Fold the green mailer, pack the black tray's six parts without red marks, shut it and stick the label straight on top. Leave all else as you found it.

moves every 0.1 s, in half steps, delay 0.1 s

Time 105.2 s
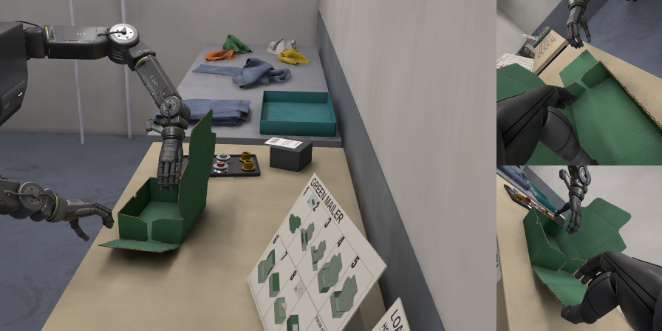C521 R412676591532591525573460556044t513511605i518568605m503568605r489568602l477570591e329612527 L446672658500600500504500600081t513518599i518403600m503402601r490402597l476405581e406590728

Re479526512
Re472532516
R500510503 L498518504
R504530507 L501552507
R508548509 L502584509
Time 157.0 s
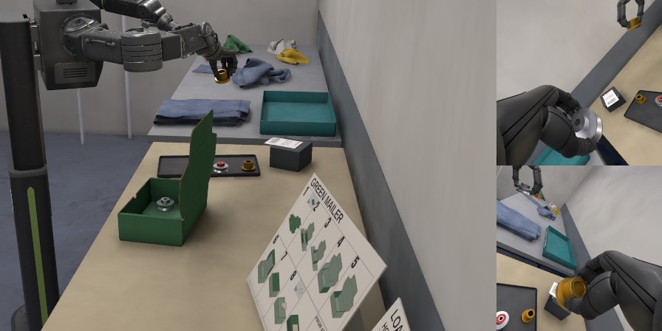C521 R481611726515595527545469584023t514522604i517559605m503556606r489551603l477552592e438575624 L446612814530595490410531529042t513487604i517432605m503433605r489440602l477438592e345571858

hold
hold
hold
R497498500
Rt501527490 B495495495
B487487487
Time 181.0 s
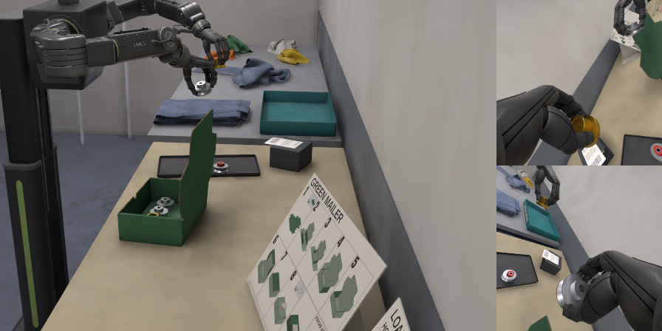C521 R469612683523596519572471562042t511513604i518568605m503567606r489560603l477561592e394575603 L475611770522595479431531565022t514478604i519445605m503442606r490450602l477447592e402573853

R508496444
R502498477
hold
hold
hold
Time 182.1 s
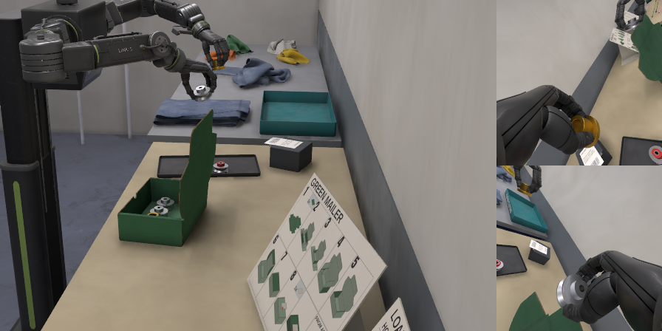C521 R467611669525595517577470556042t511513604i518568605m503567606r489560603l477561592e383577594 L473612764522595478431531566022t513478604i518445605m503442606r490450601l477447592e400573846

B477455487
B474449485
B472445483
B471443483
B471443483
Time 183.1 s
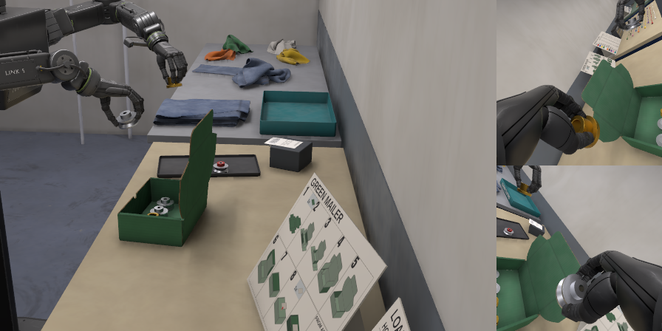C521 R428612606527595516582469547042t513513604i518568605m503567606r489560603l477561592e339577543 L444611700520595477439531573022t513478604i518445605m503442606r490450601l477447592e382573791

B495490497
hold
hold
R498498504
hold
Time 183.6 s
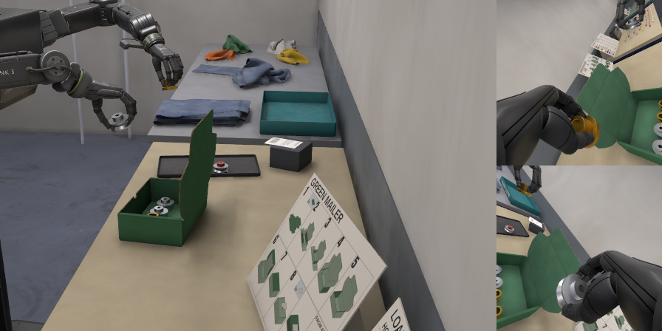C521 R427612605527595515583469547042t513513604i518568605m503567606r489560603l477561592e336577541 L444612699519595476439531573022t513478604i518445605m503442606r490450601l477447592e381573789

hold
Lt499474490m501513494r500501500
Rt501529492
hold
hold
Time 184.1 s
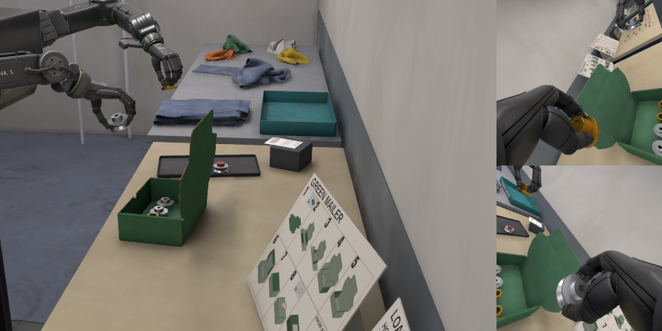C521 R426612604527595515583469547042t512513604i518568605m503567606r489560603l477561592e336577541 L443611698519595476439531573022t512478604i517445605m504441605r489449602l477447592e381573789

hold
hold
R499536508498504504500 L503534476504488505500t502474491
R503576516496508508500 L513572453506474510500
R507606523495510512500 L519602432509464514500
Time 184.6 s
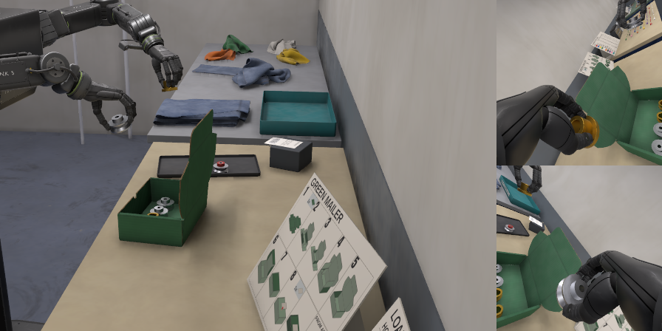C521 R426616605526596514584471546042t512513604i518568605m503567606r489560603l477561592e338578541 L444616695518596479435528570022t512479604i517446605m504442605r489449602l477447592e385573786

R508618525494512515500 L524612423507460515500
R505620525494512515500 L522612421509460514500
R503618526493512514500 L520612421509458514500
R502616527493512514500e565540521 L518612422509458514500e592550386
R502618527493512514500e566544526 L518614422509458514500t503473490i500511496m500513495e584556379
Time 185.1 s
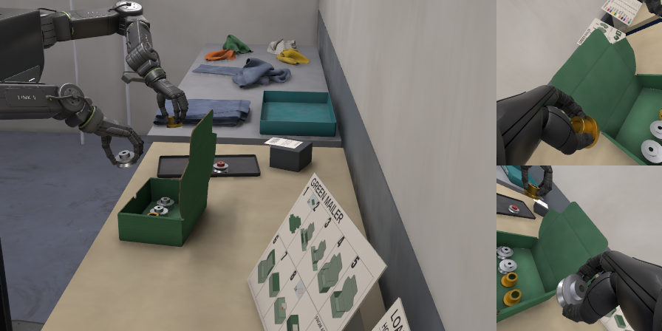C521 R428641610516598508590482540042t512513604i518568605m503567606r489560603l477561592e350584544 L449640680511599490415515550022t512479604i517446605m504442605r489449602l477447592e406579768

R503620526493512514500e564548530 L521616422509460514500e573562373
R503612526493512514500 L521616422509460514500e560568369
R501580520 L521616422509458514500e547568364
R499542511t504529492m501488497 L519610426509460514500
R497514505498502501500 L512578448506472510500
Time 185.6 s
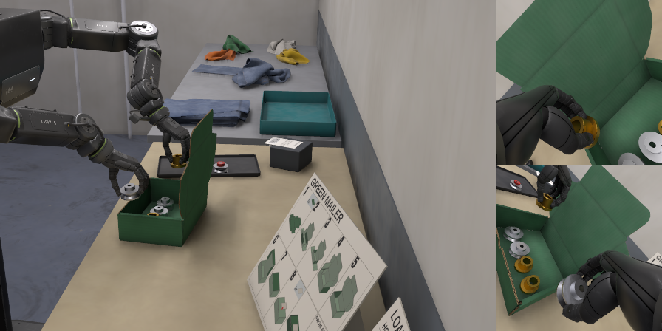C521 R429661614508600503594491534042t512513604i518568605m503567606r489560603l477561592e359593549 L454664665502600498403502525022t512479604i519447605m503442605r489449602l477447592e418592742

L502542472504484505500
hold
hold
hold
hold
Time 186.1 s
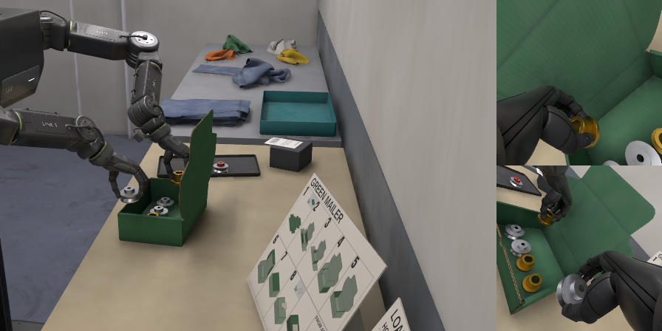C521 R429661614508600503594492533042t513513604i518568605m504567606r489560603l477561592e360593549 L454669661500600500402500518022t512479604i519447605m503442605r489449602l477447592e419596735

hold
hold
R500498503 L500498503
hold
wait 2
Lt503474490i498511496r500502499
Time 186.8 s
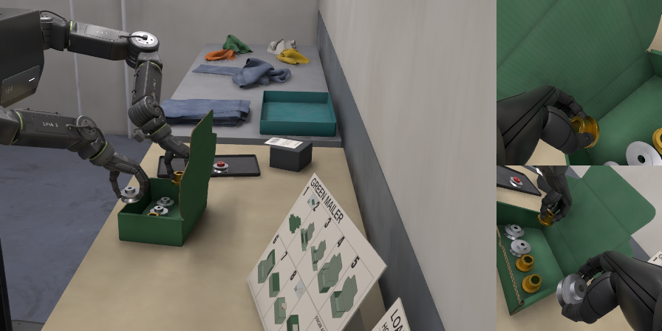C521 R429661614508600503594492533042t513513604i518568605m504567606r489560603l477561592e360593549 L455670661500600500402500518022t512479604i519447605m503442605r489449602l477447592e419596735

hold
hold
L497532503
L497568503
L497598503
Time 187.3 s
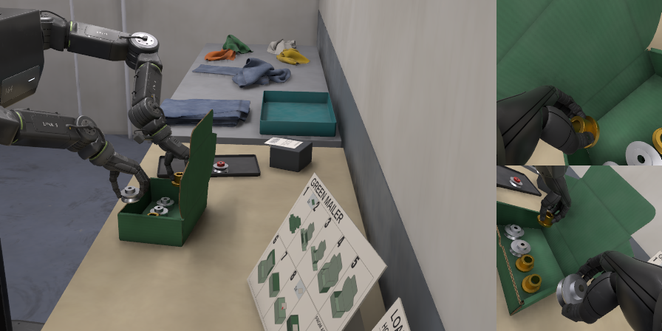C521 R429661614508600503594491533042t513513604i518568605m504567606r489560603l477561592e360593549 L455674661500600500402500518022t514478604i517446605m503442605r489450601l477447592e419599735

L498604501e487556472
L497586503
L496562501
Rt501529492 L496544501
L496534501
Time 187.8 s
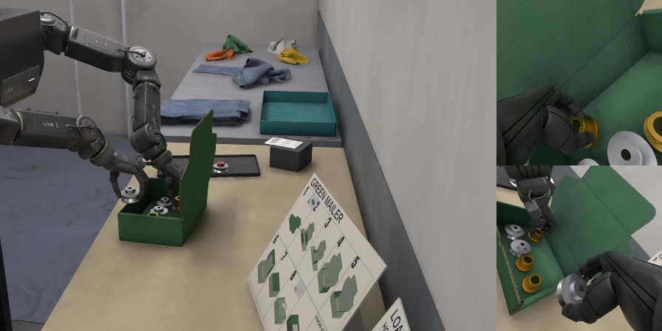C521 R429661614508600503594491533042t513513604i518568605m504567606r489560603l477561592e360593549 L455691661500600500402500518022t514478604i517446605m503442605r489450601l477447592e416608730

hold
Lt500475490
L500502503
hold
hold
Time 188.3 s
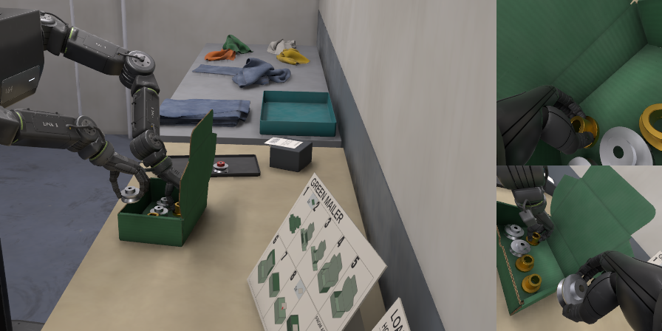C521 R429661614508600503594491533042t512513604i518568605m504567606r489560603l477561592e360593549 L455693661500600500402500518022t514478604i517446605m503442605r489450601l477447592e416610729

hold
Lt500487497i500506499m501507498r500501500
L498500501500498500500t500500501i500501500m500501500r500500501
L498498501500496500500t500501500i500499500m500499500r500499500l500499500
Lt500501500i500498500m500498500r500498500l500498500
Rt503529492 L497500503500496500500t500501499i500498500m500498500r500497499l500497500
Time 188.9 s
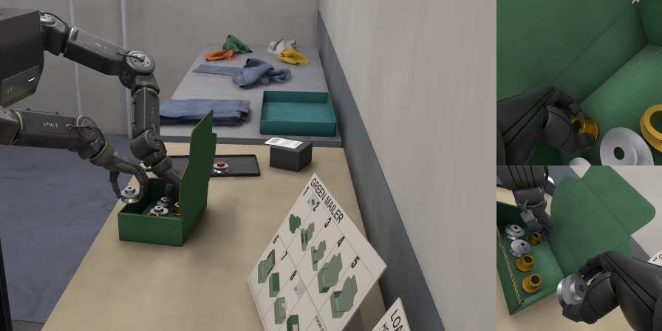C521 R429661614508600503594491533042t512513604i518568605m504567606r489560603l477561592e360593549 L455693661500600500401500517026t514481605i518444605m503440605r489449602l477446592e416610729

L497496503500496500500t500502500i500497500m500497500r500497500l500496500
L498474501500500500500t500508500i500491500m500492500r500488500l500489500
R502498506500502500500 L498444501500506500500t499509500i500489500m500491500r500484501l500486500
R519504523500516503500 L498406501m501495500l500488500e518442527
R539512543498530504500 L497380505500506500500l500494500e520424533
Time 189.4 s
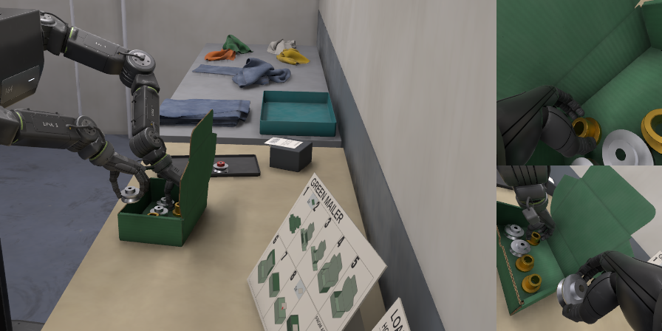C521 R430662614508600503594492533042t512513604i518568605m504567606r489560603l477561592e361594550 L455689661500600500401500517043t513488604i518434605m503431605r489435602l477433592e417606732

R555518559498542507500 L490372522499512498500
R562520568498546507500 L482380541497522497500
R564520569498548507500 L472406563496534495500
R562522571500548506500 L462432579498542494500
R559536568500546506500 L457450589498548494500e457452620
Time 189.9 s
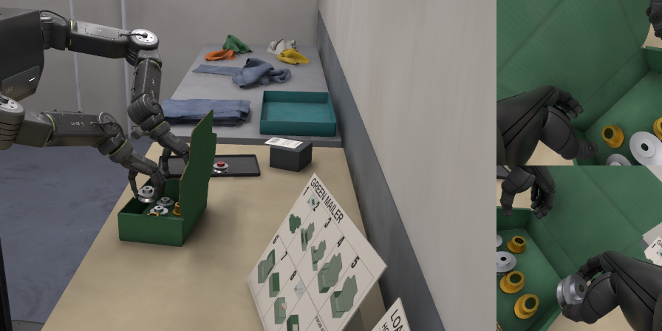C521 R441666626503600501600497505042t512513604i518568605m504567606r489560603l477561592e378602565 L452666668503600499405503530046t513491604i518432605m504431606r489431602l477429592e416592748

R553556560500542506500 L455458590498550494500e447452618
R538586542500530503500 L457460591498552494500e438452612
R518610521t504529492i498481496 L459462584498548494500
R504608507e503554547 L469472560496534495500
R497592500e499540533 L479484531
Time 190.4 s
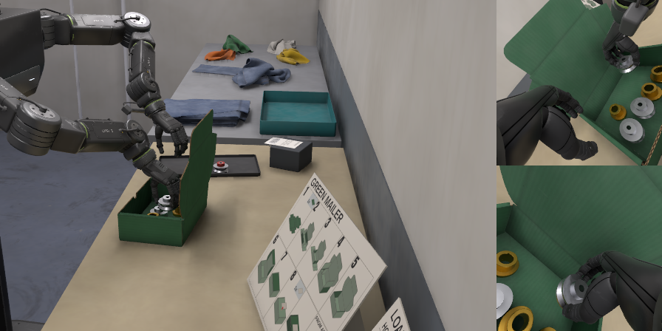C521 R450681635499600500598501482042t513513604i517568605m504567606r489560603l477561592e386613580 L444657686507600496421508560046t512491604i518432605m504431606r489431602l477429592e404584770

R497568497e498532525
R497552497 L496498501500504500500
R499532498
hold
hold
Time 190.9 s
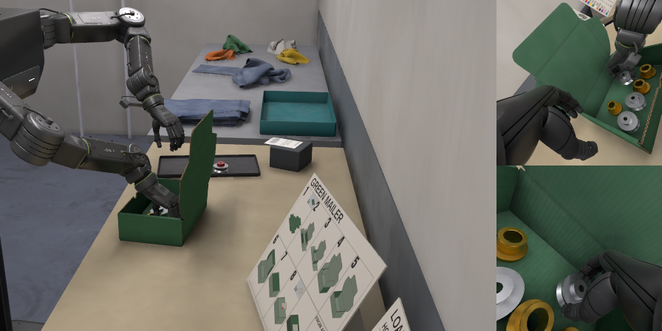C521 R450694635500600500598500482042t514513605i516568605m503567606r489560603l477561592e385618584 L443656688507600494424509565046t512491604i518432605m504431606r489431602l477429592e403583772

Rt501529492
hold
hold
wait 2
R497500497t500529492
hold
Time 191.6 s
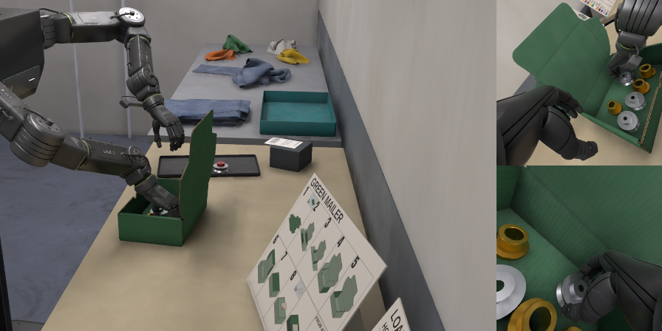C521 R450694635500600500598500482042t513513605i516568605m503567606r489560603l477561592e385618584 L443656688507600494424509565046t512491604i518432605m504431606r489431602l477429592e403583772

hold
L497498497
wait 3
R499500498500498500500t500515497i500490499m501494499
Rt500499500i500499500m500499500
R497500500500496500500i500501500m500501500r500501500l500501500
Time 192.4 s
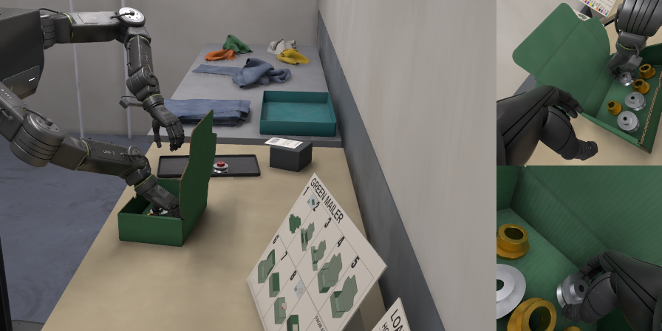C521 R450694635500600500598500482043t512512604i517568605m503567606r489560603l477561592e385618584 L443656688507600494424509565046t512491604i518432605m504431606r489431602l477429592e403583772

R496498498500496500500t500499500i500502500m500502500r500502500l500502500
R497498500500496500500t500499500i500502500m500503500r500503500l500503500
R497494500500496500500t500498500i500503500m500503500r500504500l500504500
R497470500500500500500t500492500i500508500m500507500r500511500l500512500
R497440500500506500500t500493500i500507500m500505500r500512500l500510500
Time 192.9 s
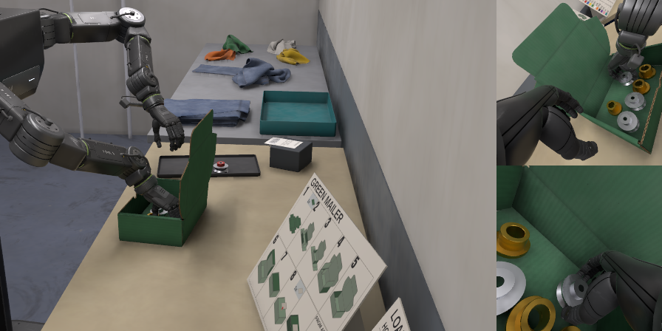C521 R450694635500600500599500485050t512509604i517571605m503571606r489564603l477566592e385617583 L443656688507600494424509565046t512491604i518432605m504431606r489431602l477429592e403583772

R499404498t500496500i501503500e511454475
R496378498500502500500i501498500l500503499e512436464
R484372484500490500500
R467380470500478497500
R449406452500466494500
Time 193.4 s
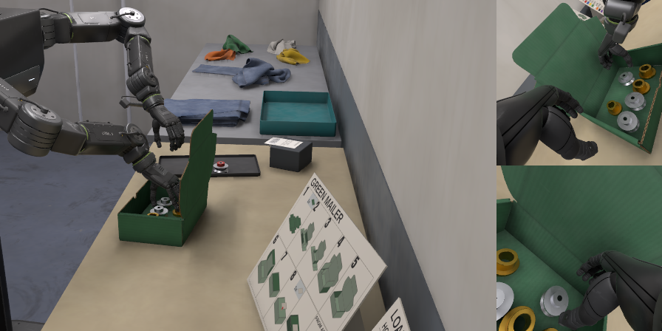C521 R449673634501600500599499485059t512503604i518575605m503575606r489575603l477576591e385606574 L443656688507600494424509565046t512491604i518432605m504431606r489431602l477429592e403583772

R437430438500458494500
R431450433500452494500
R428458430502450493500
R426462431501450492500e399450415
R430464436501452492500e403448428
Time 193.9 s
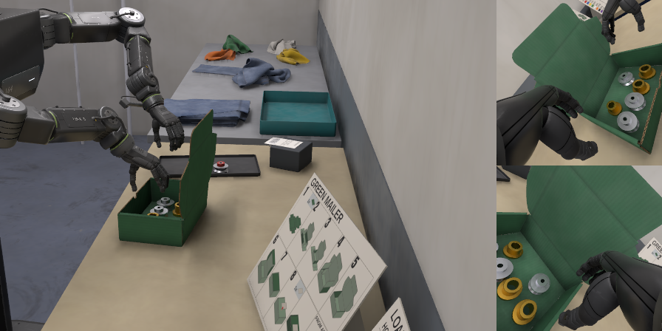C521 R437660622506600501599494515059t512503604i518575605m503575606r489575603l477576591e368596555 L443656688507600494424509565046t512491604i518432605m504431606r489431602l477429592e403583772

R449472454500466494500
R471484475
L498500501
hold
R497500500
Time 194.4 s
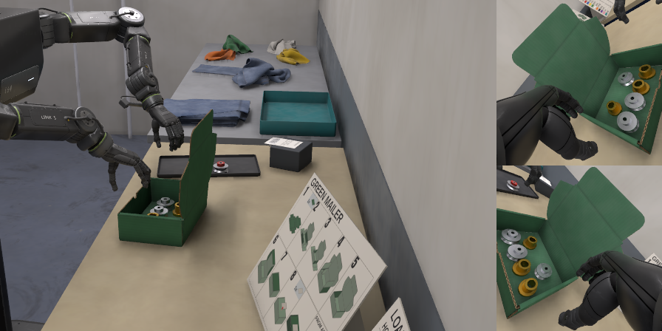C521 R429656614509600503594491533059t512503604i518575605m503575606r489575603l477576591e359591548 L443656688507600494424509565046t512491604i518432605m504431606r489431602l477429592e403583772

hold
R502494493506504500500t501506500i500495500m500494500r500495499l500494500 L504494505494494502500t500494500i500505500m500505499r501505500l500504500
R510486481517514499500t501511500i500489500m500489500r500490499l500489500 L517486514484484506500
R520480470526522499500t500512500i500488500m500488500r500489500l500489500 L529480522475476511500i500505500m500505500r500505500l500504500
R523478462533528499500t500503500i500496500m500496500r500494500l499497500 L535476526469472510500t500496500i500504500m500504500r500505500l500504500
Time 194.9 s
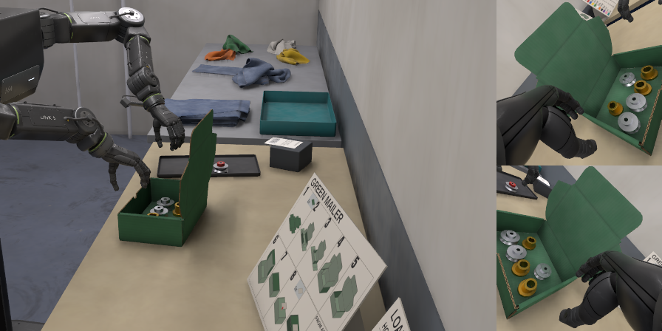C521 R430655613509599507595490529044t513511605i518567605m503568606r489568602l477567592e357591547 L444655689505599490421510561038t513486604i518436605m504436605r490435602l477433592e401583774

R526474460534530500500t500508499i500496499m500498499r500495500l500497500 L539474527468470511500t500496500i500504500m500504500
R526474460536532499500t500501500i500497500m500497500r500498500l500498500 L539474527468468511500t500498500i500501500m499500500l500503500
R526474460536532499500t500504500m500496500r500497500 L537474529468468511500t501489498i500505499m500503499
R525476461536532499500t500507499i500496500m500497499 L537474529468468511500t500499500i500501500m500500501
R525474461536532499500t501519495i500490498m500494498 L537474529467468510500t500492499i500504500m500503500
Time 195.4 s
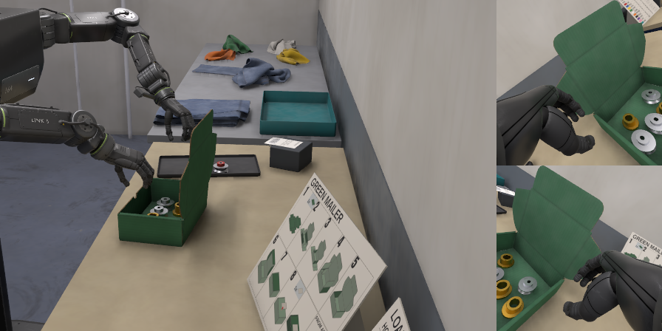C521 R436650605513595529599486504031t513517604i518561605m503561606r489561602l477563592e351591545 L452650694502595469409514539025t513478604i518441605m503440605r490440602l477437592e396585779

R525474461536532499500t500500501i499500500m500499500 L539476527465468511500t499504501i500498501m500500501
R525476461536532499500t500494502i500503501 L538476526465468511500
R527476464534532497500i500505501m500502501 L539476525466468513500t500505501m500499500
R530478467534532497500t500496500 L538478520468468511500
R534480472536532499500 L541480515468468511500
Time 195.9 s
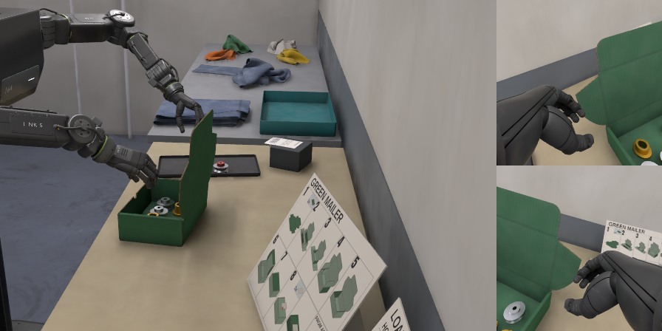C521 R442645598522585548597487479028t513519605i517560605m503560605r489561602l477563592e347592544 L460645698503585447402513514028t512481604i518440606m503440605r490440602l477437592e392587781

R537484479536532499500 L542482506468468511500
R542486485536532499500 L546486498468468511500
R547490494534532500500 L548490488467468510500
R552492500534532500500 L550492482467468510500
R545494504528526500500e531526515 L543494482471474509500e522524476
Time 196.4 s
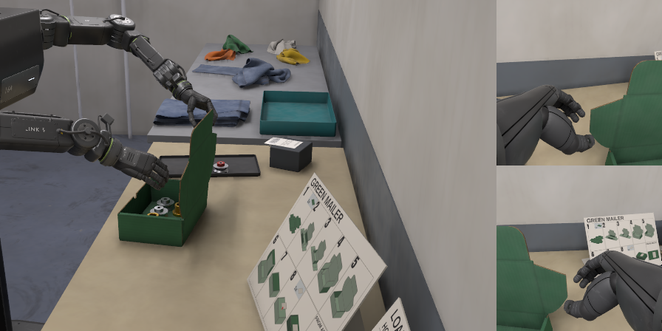C521 R451642595534571561589496455029t513519604i518560605m503560605r489560602l477563592e350596546 L470642698511571431401505490029t513481605i518440606m503440605r490440602l477437592e394592779

R529496504519518497500e522516510 L525496487e516516481
Re512508505 L510496494491492502500e509506489
hold
hold
hold
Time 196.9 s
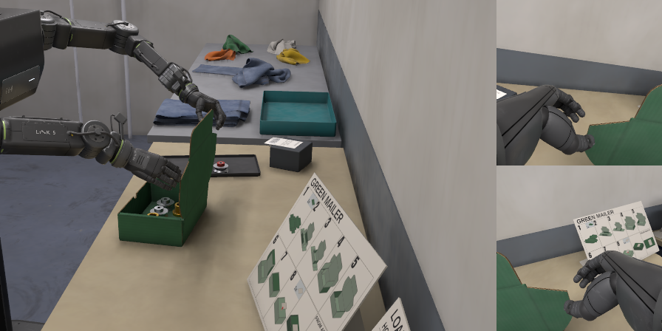C521 R456641596541564565584500446029t513519604i518560605m503560605r489560602l477563592e352598547 L475641695515564425402500480029t513481605i518440606m503440605r490440602l477437592e396593777

R507510515 L501510483
R516520528 L504520468
R524528538 L508528457
R526528541 L510530453
R525528542 L510528453
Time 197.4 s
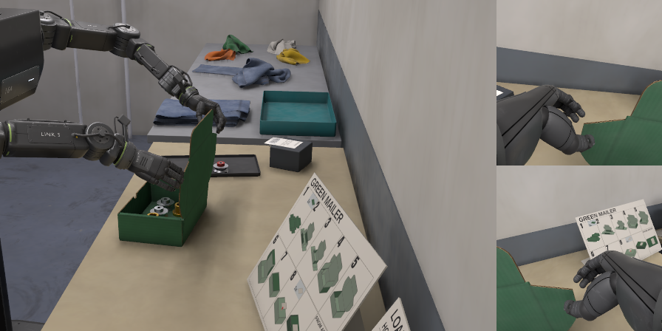C521 R459644600541564565584500446029t513519604i518560605m503560605r489560602l477563592e357602550 L476644691515564425402500480029t513481605i518440606m503440605r490440602l477437592e399597773

R522526539 L507528455
R515518527 L504518468
R507510515
hold
hold
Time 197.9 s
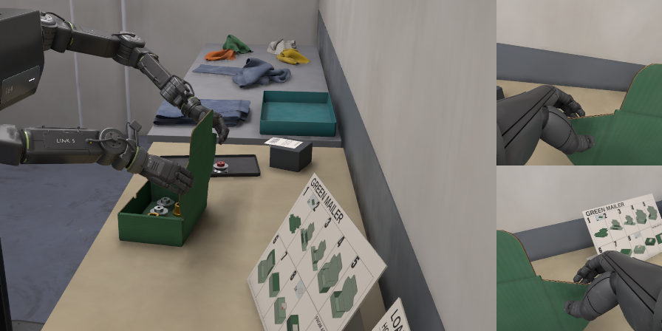C521 R463649606541564565584500446029t513519604i518560605m503560605r489560602l477563592e361606554 L478649683515564425402500480029t513481605i518440606m503440605r490440602l477437592e402601768

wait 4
L498498501
hold
hold
Rt500505500i500495500m500495500r500495500l500495500 Lt500494500i500506500m500505500r500505500l500504500
hold
Ri500495500m500495500r500495500l500495500 Lt500494500i500506500m500505500r500506500l500504500
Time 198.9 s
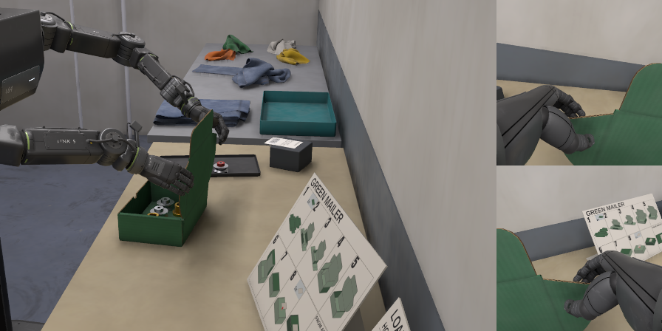C521 R463649606541564565584500446022t513522604i518556605m503556605r489557602l477559592e361607554 L478649684515564425402500480021t513477605i518444606m503443605r490443602l477440592e402601768

Rt500504500i500494500m500495500r500495500l500495500 Lt500495500i500506500m500505500r500506500l500505500
Ri500495500m500495500r500495500l500495500 Lt500495500i500506500m500505500r500506500l500505500
Rt500504500i500494500m500495500r500495500l500495500 Lt500495500i500507500m500505500r500506500l500506500
Rt500504500i500494500m500495500r500495500l500495500 Lt500495500i500507500m500505500r500506500l500506500
Rt500504500i500494500m500495500r500495500l500495500 Lt500495500i500507500m500505500r500506500l500506500
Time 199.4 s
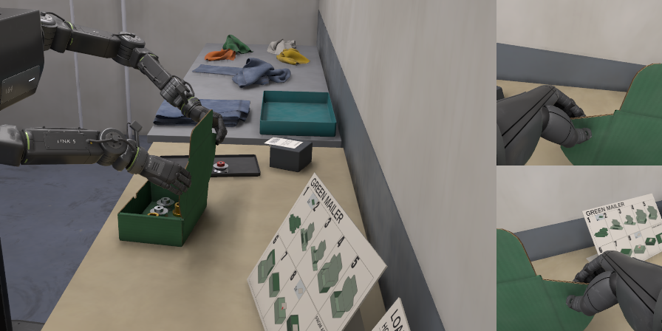C521 R463649606541564565584500446009t513527604i518548606m503549605r489550602l477552592e361607554 L478649684515564425402500480006t513471605i518453606m503450605r490451603l477448592e402601768

Rt500504500i500494500m500495500r500494500l500495500 Lt500500499m500505500r500501499l500506500
Rt500504500i500495500m500494500r501500500l500495500 Lt500500499m500505500l500505500
Rt500502499i500497499m500499499r501498499l500493500 Lt500494499i500504499m500501500r500502499l500501499
Rt501509497i500495498m500499499r501497499l500494500 Lt501485496i500505498m500501499r500501500l501502499
Rt501516494i499493497m501497498r500497499 Lt502479493i499508497m500502498r500502499
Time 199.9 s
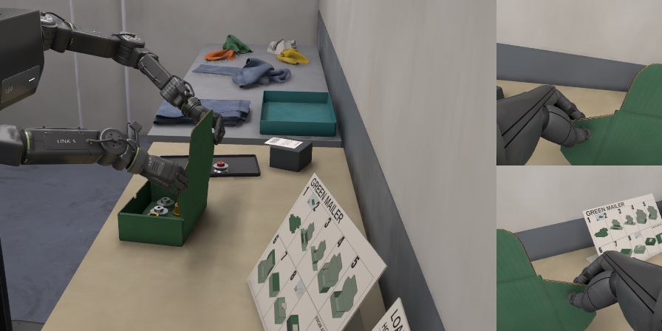C521 R463649606541564565584500446001t513530604i518542605m503545605r490547602l477543592e361607554 L478649684515564425402500480001t513470605i518458605m503455605r489453602l476453592e402601768

Rt502517493i499492496m501496497r500497499 Lt502478492i499509496m500503498r500503499l501501500
Ri499491496m500494497r500497499l500498500 Lt502480492i498511496e499506498
Rt502516494 Le490528498
Rr501496499l501498499 Le481552495
Rm501495498l502499499 Lr501503499e475566492
